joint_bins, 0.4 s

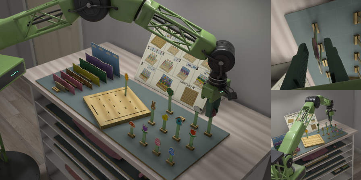R joints -4 62 53 0 65 31, 1123 65 110, 0 0 -100, -46 -89 0, 30. Torso joints 696. Base. Camera 1149 -917 806, -27 80 -53, 95 32 1

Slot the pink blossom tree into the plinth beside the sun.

128 130 129 128 126 128 74 128 128 128 128
